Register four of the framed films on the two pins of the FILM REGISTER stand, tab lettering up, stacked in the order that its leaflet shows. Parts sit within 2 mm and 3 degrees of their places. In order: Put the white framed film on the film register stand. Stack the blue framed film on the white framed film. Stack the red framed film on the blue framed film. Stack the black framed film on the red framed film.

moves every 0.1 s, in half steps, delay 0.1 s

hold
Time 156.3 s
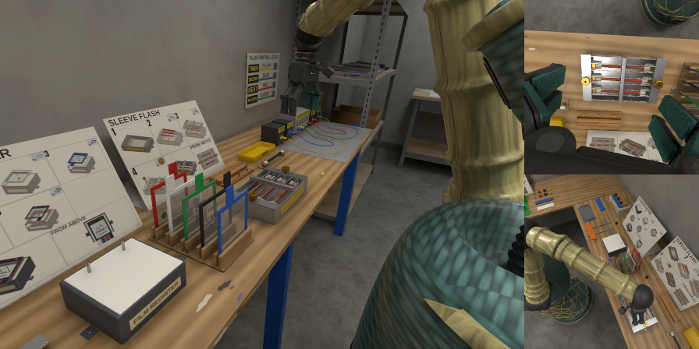C524 R530550485500600500433500425112e556467370

Re510496504
Re529490510
hold
R501498499e514494505
hold
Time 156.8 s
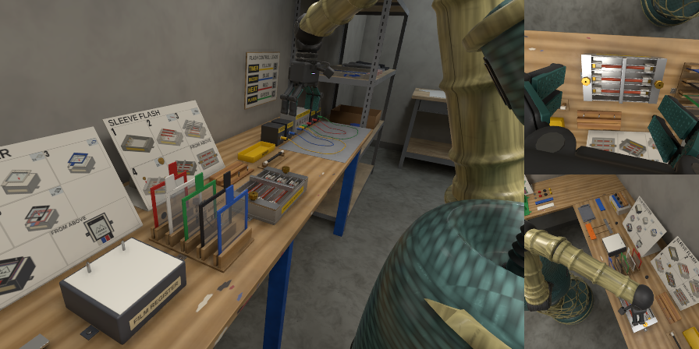C524 R530550485500600499433500426112e560466372

hold
hold
hold
hold
B495500500
B483500500
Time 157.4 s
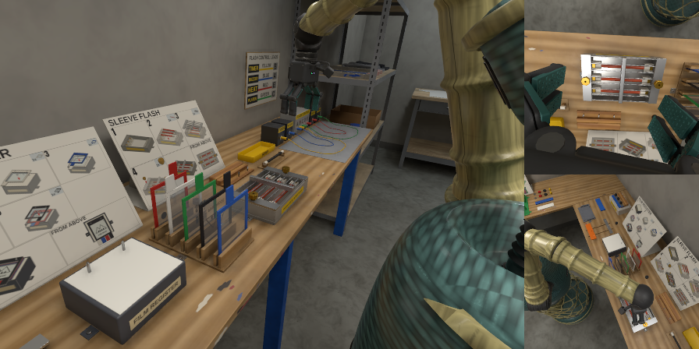C524 R530550485500600499433500425112e561465372

B468500500
B456500500
B449500500
B448500500
B454500500
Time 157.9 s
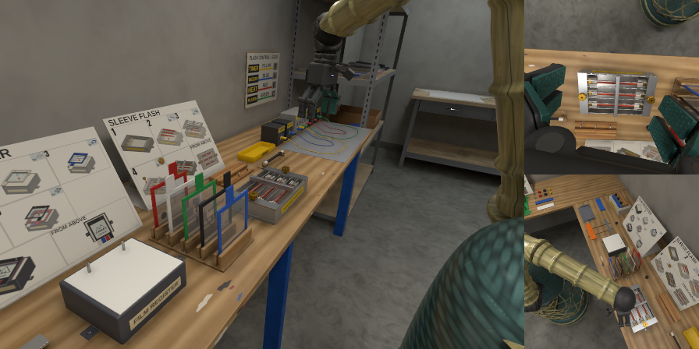C524 R544550473500600499433500426112e574465360

B464500500
B479500500
hold
hold
hold
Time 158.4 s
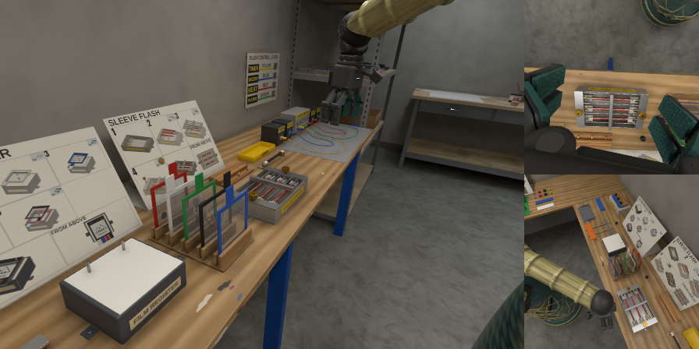C524 R555550462500600500433500425112e586465349

hold
hold
hold
R480502493500506500492
R461502481500512500484
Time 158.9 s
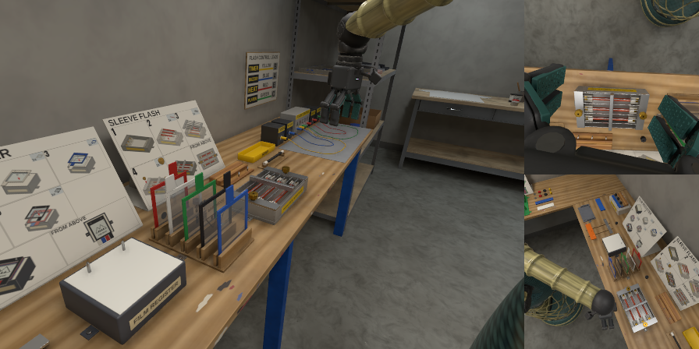C524 R555550462500600499433500425112e586465349

R433506470500520500500e471510482
R411510464500528500493e476508484
R406512462500530500500e484506491
R404510460500530500493e490504496
R404510457499530501500e496502502
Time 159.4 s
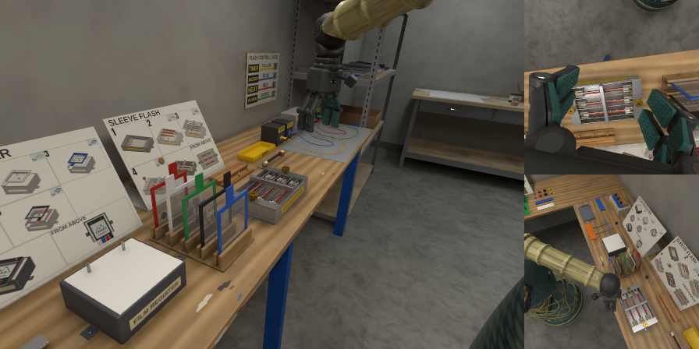C524 R536552455501600500419500441088e579468345

R403510459500530503492e495504506
R404510460500530503500e498502514
R404510460499530501493e503500527
R404510460499530501500e505500534
R404510460500530503492e499504537
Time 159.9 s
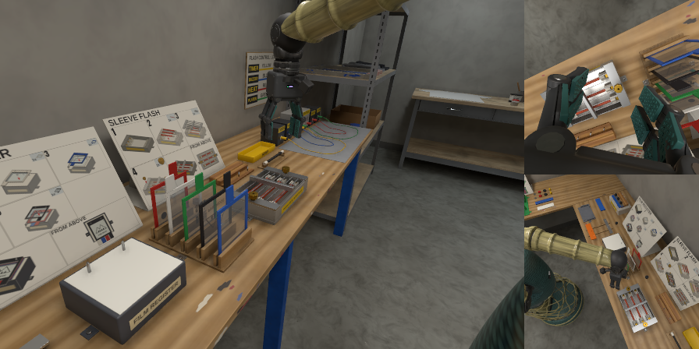C524 R510555443501600500406501466065e577469348

R404510460500532503500e492508536
R404510460499532501493e479514530
R404510460499532501500e475516534
R403512459500532503492e474518538
R404512460500532503500e468522533
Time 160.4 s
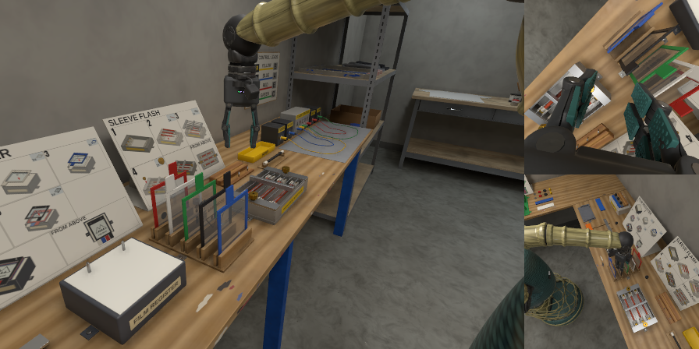C524 R484558432501600500400501495049e572472356

R406514462499532501493e461528532
R404518460499534501500e456532531
R406520462501536501500e458534535
R413522463500536503500e458536532
R423524469499534501500e461536529
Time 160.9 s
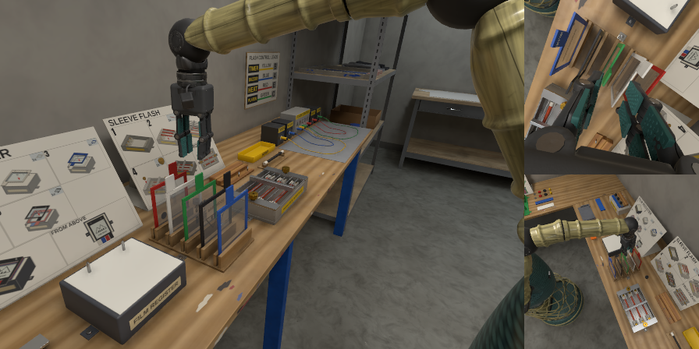C524 R458562421501600500404501527034e561480365

R449524479499526501500e468526517
R474520490500518503500e482512502
R493510496
hold
R500502500500500500500
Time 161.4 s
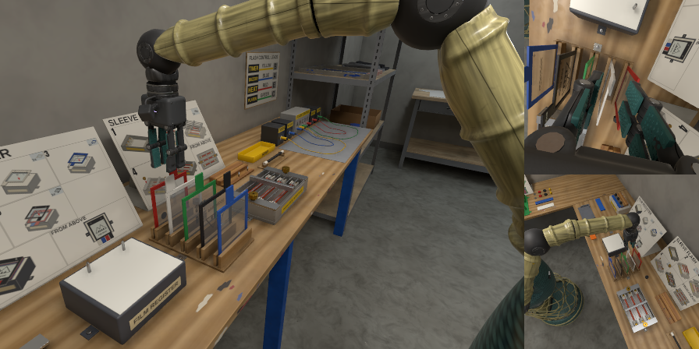C524 R446567417500600500412500547034e554486368

hold
R500502500
R500516503499500499500
R499532507498500496500
R498544506498500496500
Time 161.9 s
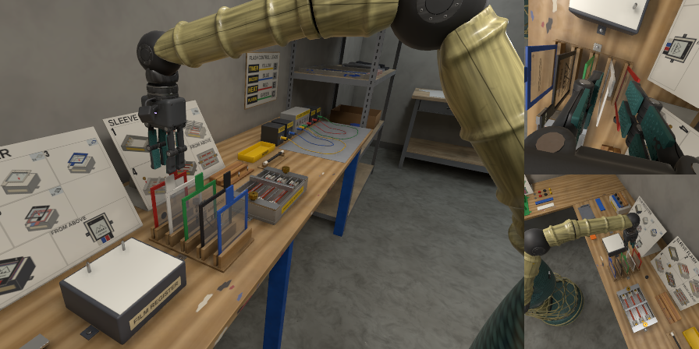C524 R446569417500600500412500547034e553486368

R497548503497500497489
R501542501
R501532501
R501520499
R500510497
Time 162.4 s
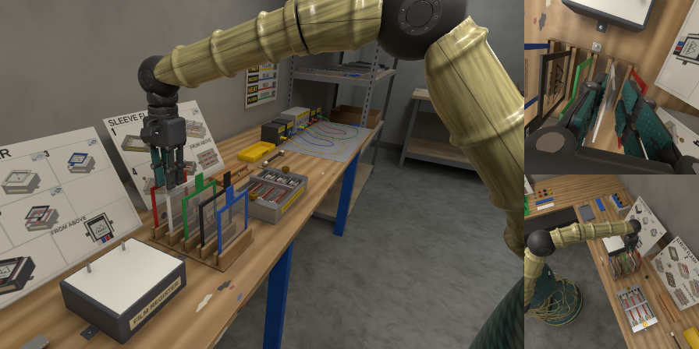C524 R446580418503600498412503547023e550490371

hold
hold
R500500500500500500477
hold
hold
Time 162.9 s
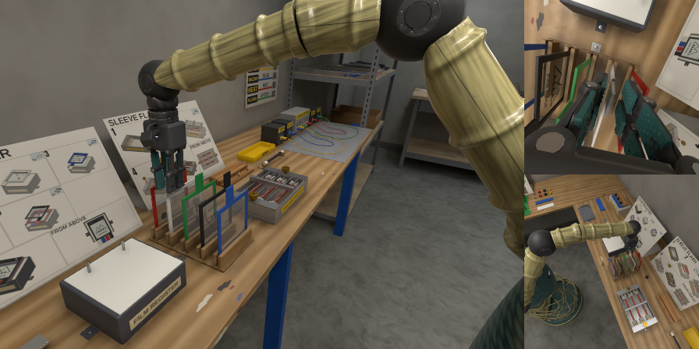C524 R446582418503600498412503547022e549490370

hold
R499498501
hold
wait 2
R497478500
R498454496501500501500
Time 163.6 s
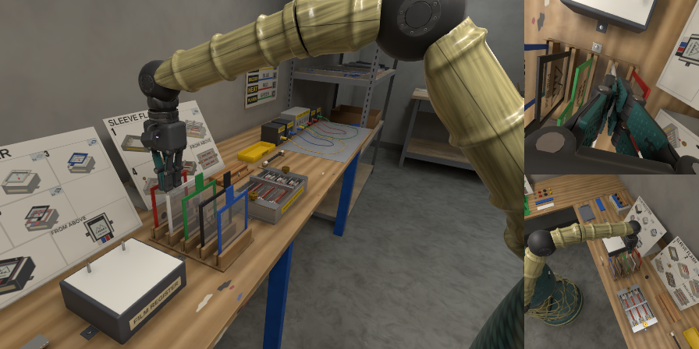C524 R446582418503600498412504547003e549490371

R498418485500500506500
R497400470499500510500
R496400456497500516500e548460482
R498412445494498522500
R500426433493498529500
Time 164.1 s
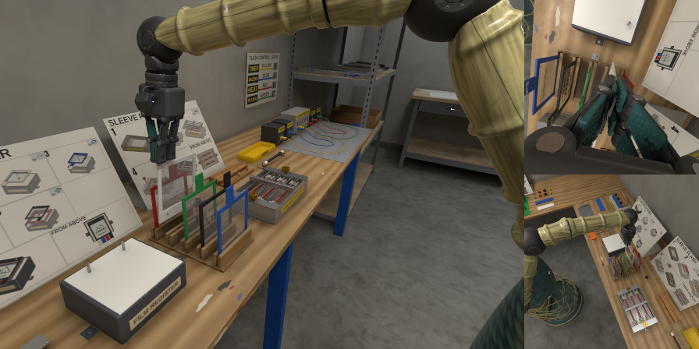C524 R445560410493600496412496547003e557483367

R501440429491498535500
R504458432491496537500
R505476440494494537500
R505492446495494536500
R505502449497492537500
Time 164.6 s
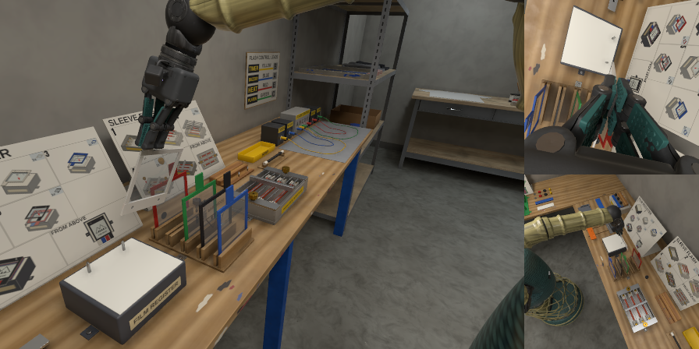C524 R446548393462592490415470544003e577470362

R506510454498492538500
R508520461499492537500
R506528463503492535500
R505536464508494536500
R505540467511496536500
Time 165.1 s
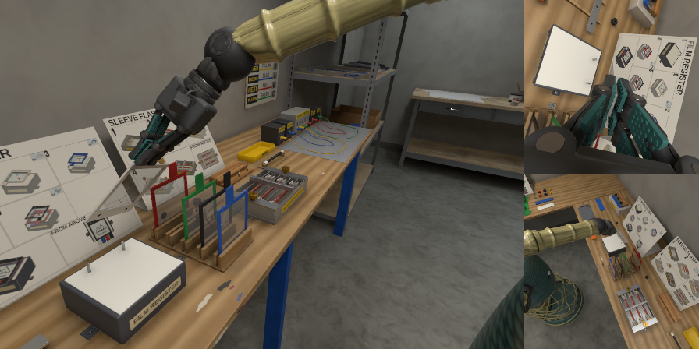C524 R447552381434574487427443538003e595466371

R507546468515496535500
R507550468517498532500
R505554467519502530500
R506554466522506530500
R509554465522510530500e461506487
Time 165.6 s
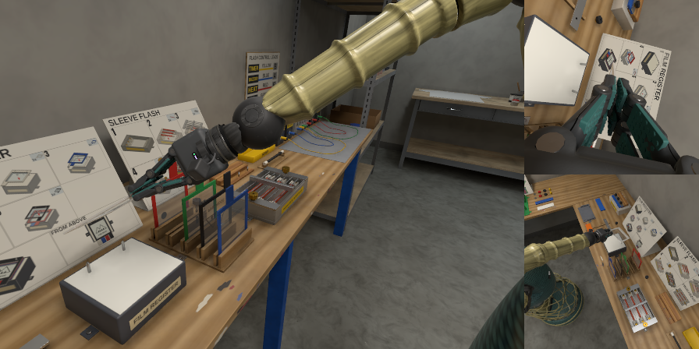C524 R449565372415552496449418527003e599469384

R510556461521512527500e444502455
R509554460523516526500e428502431
R507554458521520524500e415504409
R509554457520522523500e407516418
R507556456520524523500e401534446
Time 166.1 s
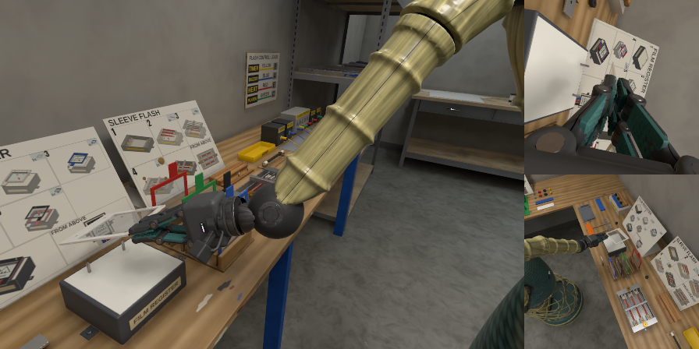C524 R452580362406528517474404514003e583470371

R507556458518526522500e392552474
R506560457515526522500e383568490
R503558457514526523500e380582500
R499550465511522518500e399580512
R497540479508514512500e426568523
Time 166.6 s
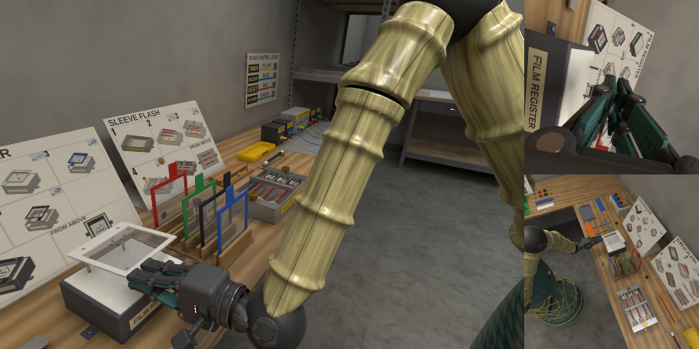C524 R454595350409505541496400502003e554484363

R498524490505508507500e455546530
R498510496e478528528
Re494510519
hold
hold
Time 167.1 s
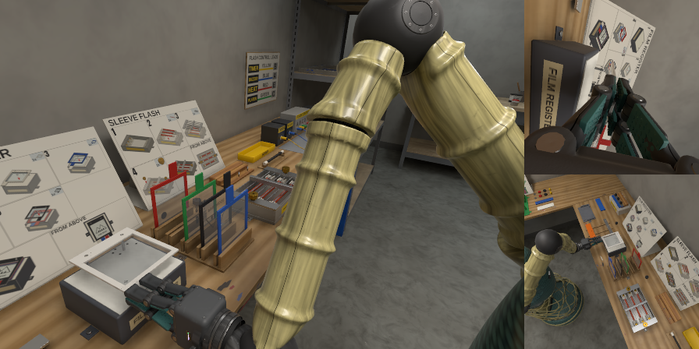C524 R453599348411500546500400500003e543496369

R500500500
hold
R499506501e494510513
R497512503e489522528
R497514503e488526532
R499512501e488522529
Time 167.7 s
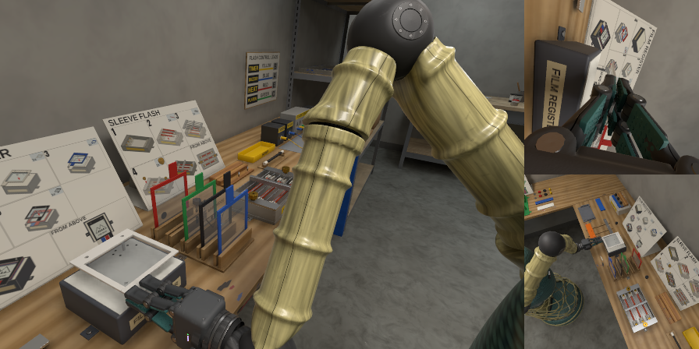C524 R453601349411500546500400500003e542498372

R500510500e490516518
R500510500
R500512500
R501512499
hold
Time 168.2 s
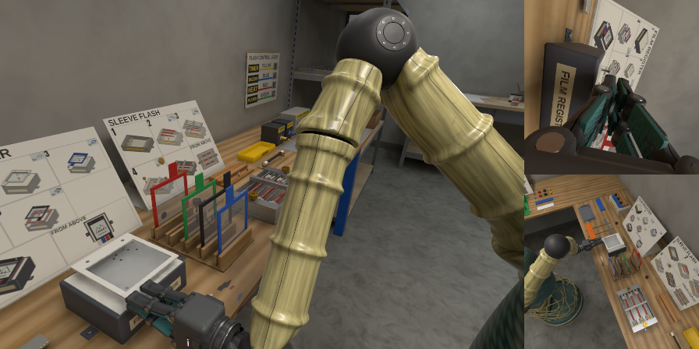C524 R453604349411500546500400500003e539502376

hold
hold
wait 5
R501508499
R501516499
R499520499
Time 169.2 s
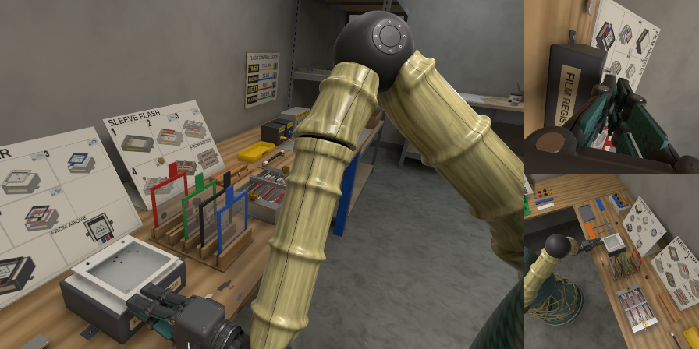C524 R453605349411500546500400500003e538503376

R500516500
R500512500
R500506500500500500516
R500502500
hold
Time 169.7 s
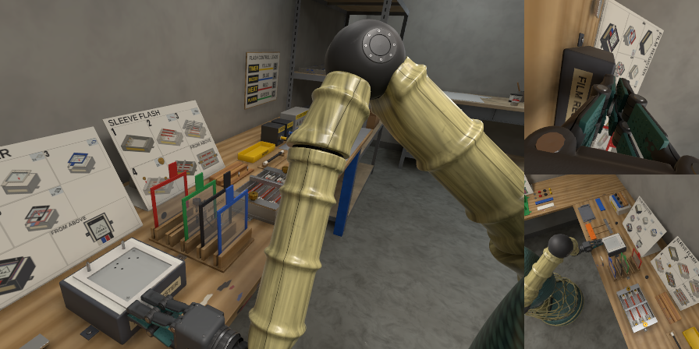C524 R453609349411500546500400500013e535506376

hold
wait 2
R519498490500500500512
R540494479499500499500
R556474473495504490500
R561452477490508481500
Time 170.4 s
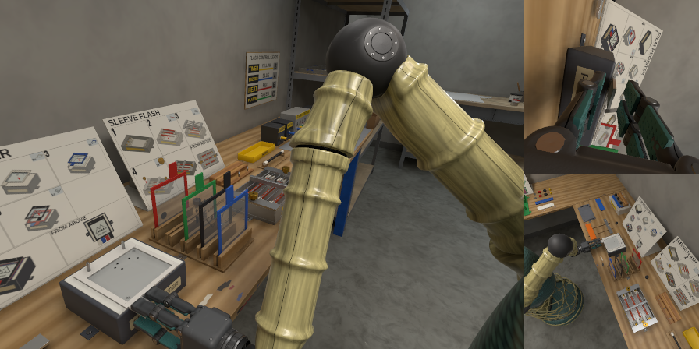C524 R457608347411501546500400500035e536505375

R545434495487508475500e589430539
R521426516484508470500
R505424534482508466500
R498428541482506466500
R498432544482504466500
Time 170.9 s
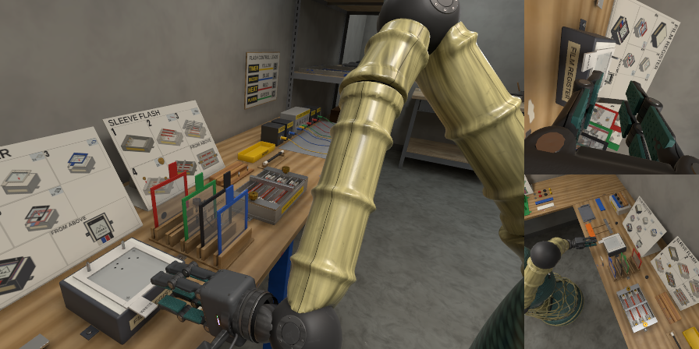C524 R466592347419527551476404513034e559489387

R500436548482502466500
R502440552484502467500
R505446558484502467500
R508450558482500466500
R509454559481500467500
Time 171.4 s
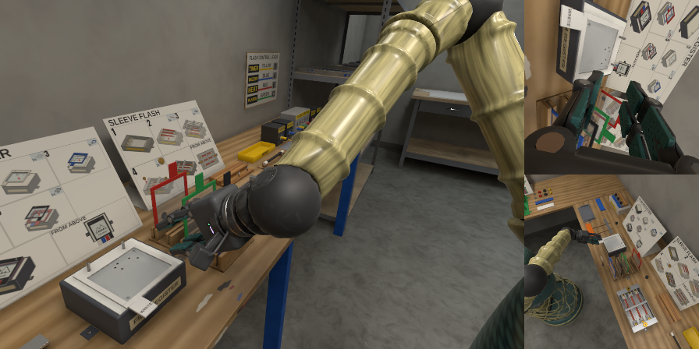C524 R467575361434559547448419527034e584483403

R514460563481500467500
R515466567481500467500
R520472568481498467500
R523478571481498467500
R526482574481498467500
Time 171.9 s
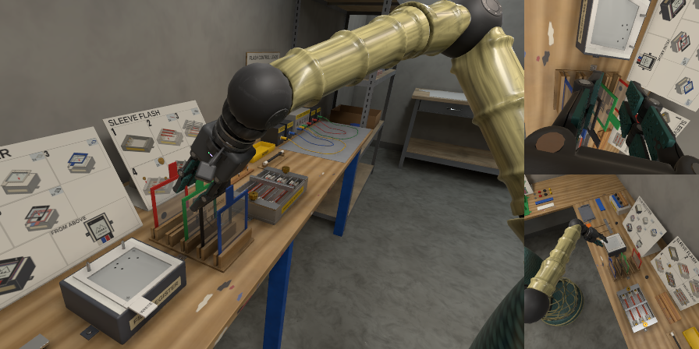C524 R471565379456583533426445539034e597490419

R528488573480500469500
R530498575478500467500
R533506577478498467500
R534516576478498470500
R534526570477500472500
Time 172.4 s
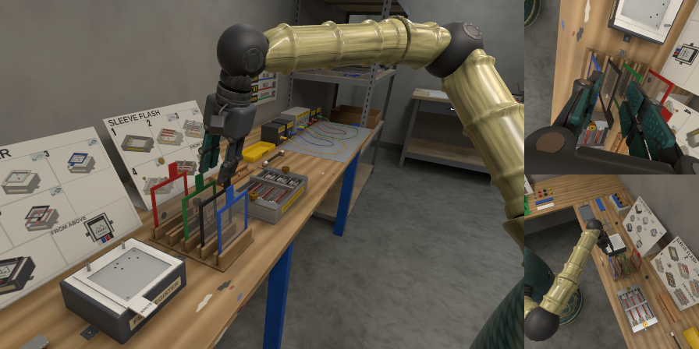C524 R479562399483597514414478545034e601501433

R524532551483500477500
R513532528489500485500
R506520508
R501506501500502497500
hold
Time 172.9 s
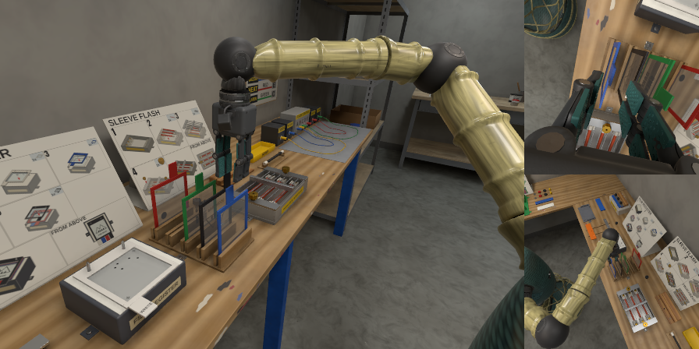C524 R484569410499600500411499546034e601510440

hold
R500500500
hold
R501508499
R500522497500498497500
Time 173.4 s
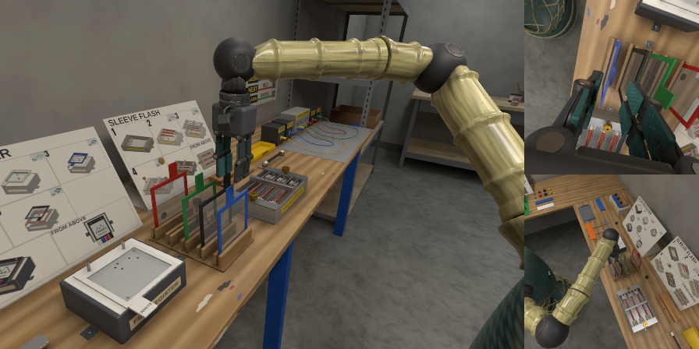C524 R484569411500600500412500547034e601510440

R501536499498498496500
R501542499
R501542499499500499488
R501534499
R500524497
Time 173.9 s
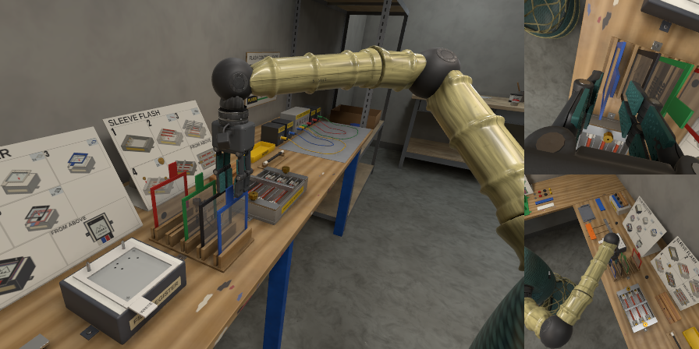C524 R485579410502600499411502546031e599513442

R501514499
hold
hold
R499500499500500500478
hold
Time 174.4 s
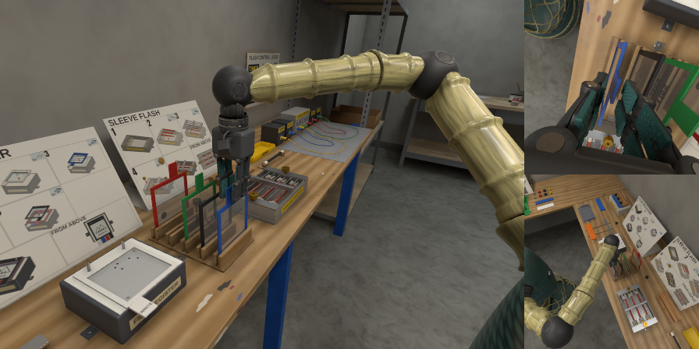C524 R485581410502600499411502546019e599514443

hold
hold
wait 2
R499480499
R497456495
R495426482502500504500
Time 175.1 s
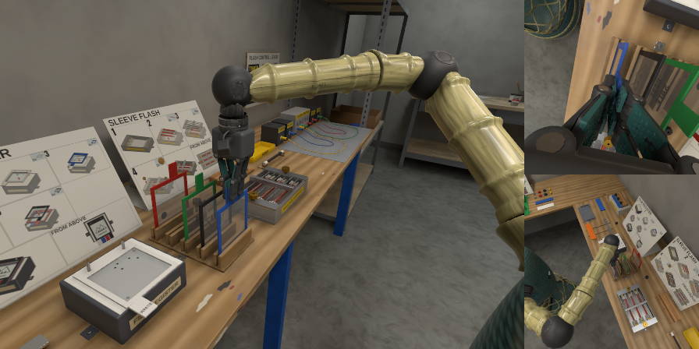C524 R485581410502600499411503546003e599514443

R492414466505500507500
R490416445506500511500
R486428431509500514500
R482444417511500518500
R479458409510500522500
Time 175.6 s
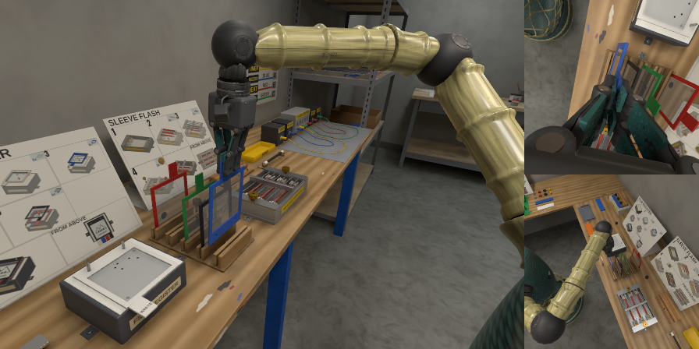C524 R482560399495600503412494546003e599504435

R476472406511500526500
R475486408514500529500
R472500414516500530500
R471508424516500533500
R472516438516500533500
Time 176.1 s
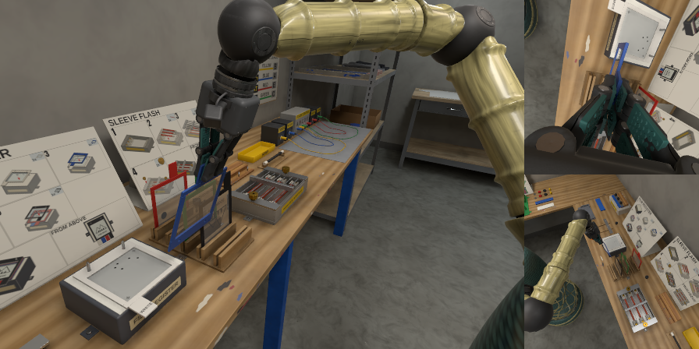C524 R476554375471594516417467544003e598492422

R473522449516500533500
R472528459516500533500
R473532468517498532500
R473536476517498532500
R475540483516500533500
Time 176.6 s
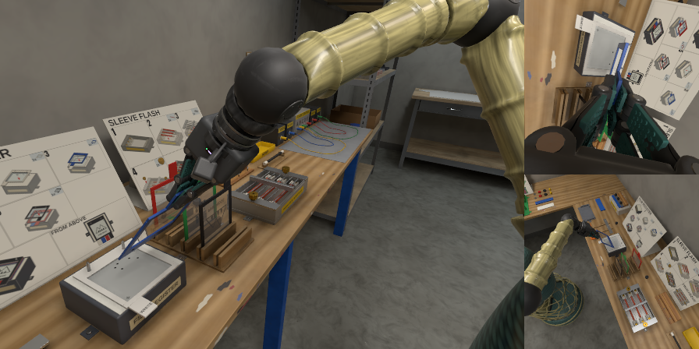C524 R468560361444577530431437536003e596483409

R475542489516500533500
R477544493517500532500
R480546498517500532500
R483548501517500532500e441516485
R486550504517500532500
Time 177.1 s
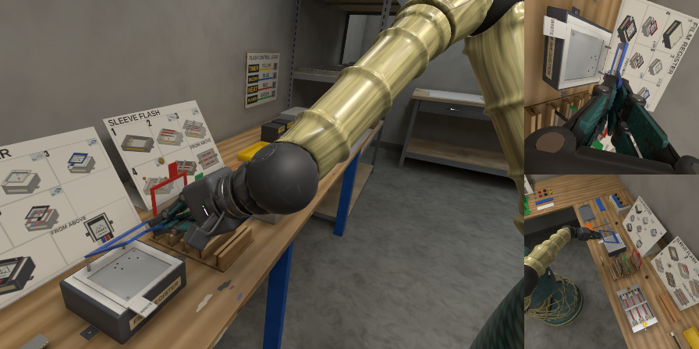C524 R462571358425552540454415524003e587479398

R487554502517500532500
R490556502517500532500
R492558503516500533500
R495566503516500533500
R497568503517502532500
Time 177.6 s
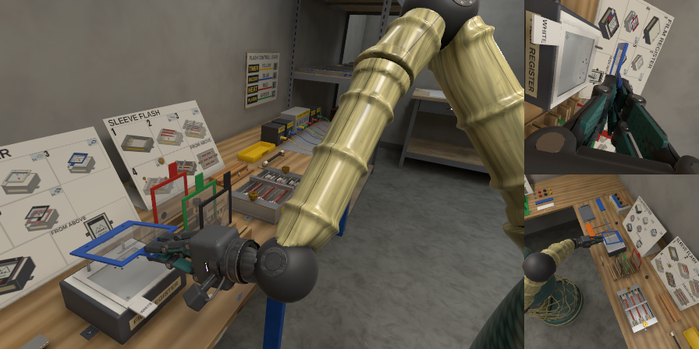C524 R459586359413521545481402510003e566488395

R500560500514502523500
R501546499508500515500
R501528501503500508500
R500512503
hold
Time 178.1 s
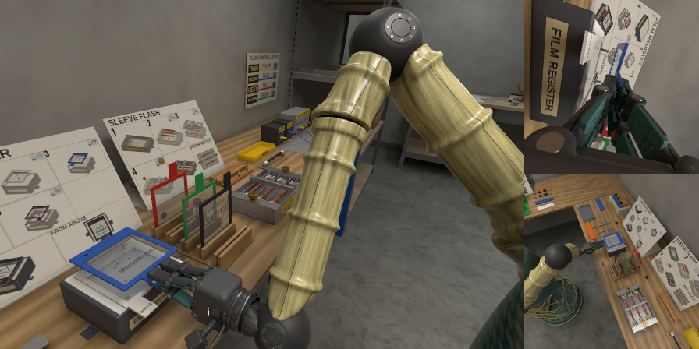C524 R459599359411500546500400500003e547500390

hold
R501506499
R500512497
R500512497501500501500
R499510499
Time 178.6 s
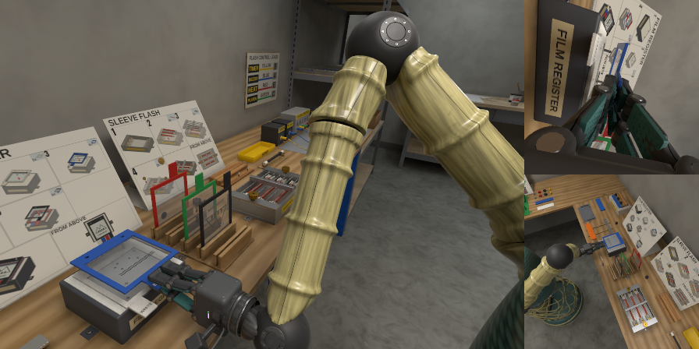C524 R459601359411500546500400500003e546502390

R500510500
R500510500
R500510500
R500510500
R500506500
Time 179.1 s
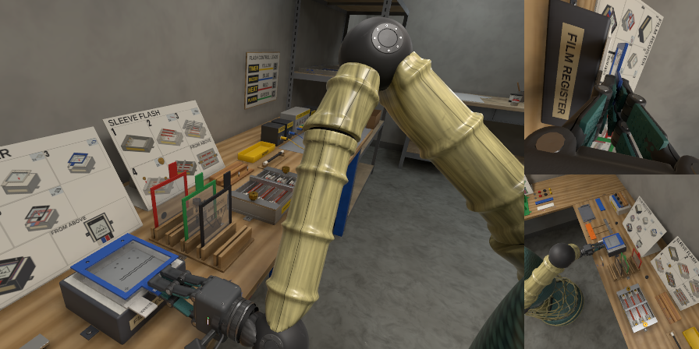C524 R458604359411499546501400500003e543504389

R500502500
hold
hold
R500506500
R500512500
R500516500
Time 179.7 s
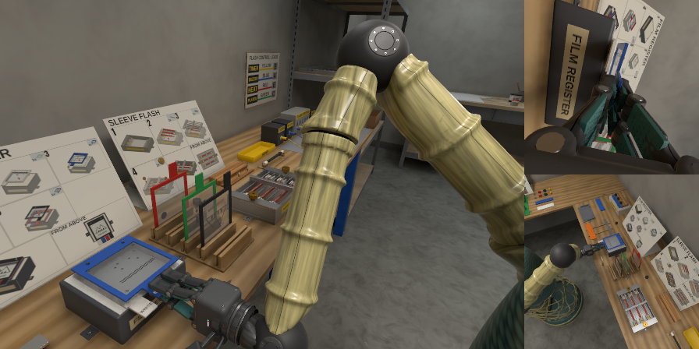C524 R458605359411499546501400500003e542505389

R501514499
R501510499
R499506499500500500516
hold
hold
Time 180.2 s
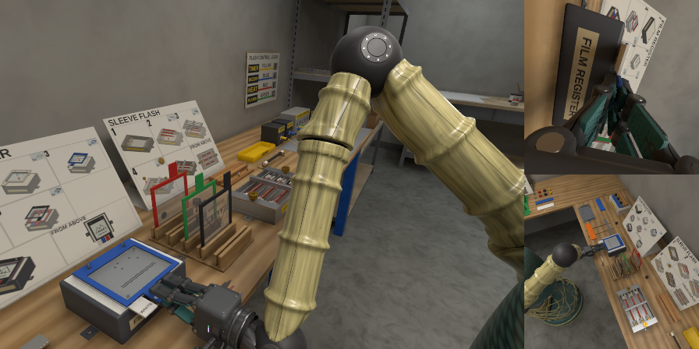C524 R459608359411498546501400499003e540507389

hold
hold
hold
hold
R519498490499500499512
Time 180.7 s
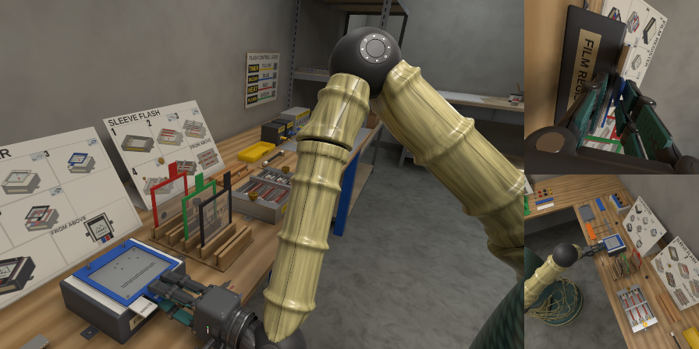C524 R458608359411499546501400500022e540508389

R540494479500502497500e507486493
R555474474495504490500e531464495
R557452478490508481500
R536432502487508475500
R504424525484508470500
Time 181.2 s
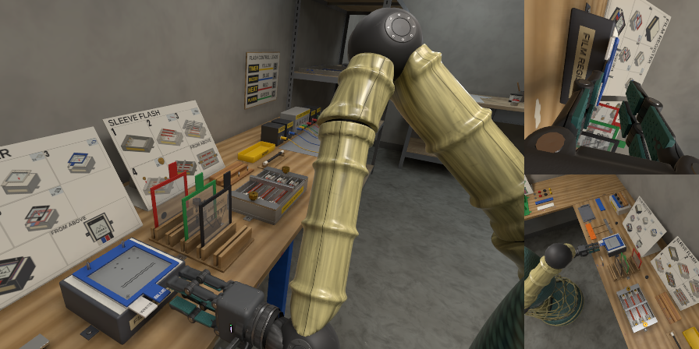C524 R470601354414510549491401505034e547500389

R484426542482508466500
R477428549482506466500
R473432554482504466500
R472436561482502466500
R470440567482500466500
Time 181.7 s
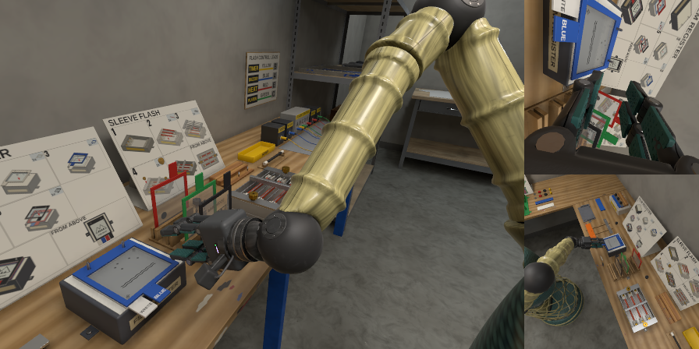C524 R465582367425544550461410520034e576487403

R472444571482500466500
R472452574482500466500e538514542
R471456578481500467500e521526548
R471462584481500467500e507534549
R474466587483500468500e496540547
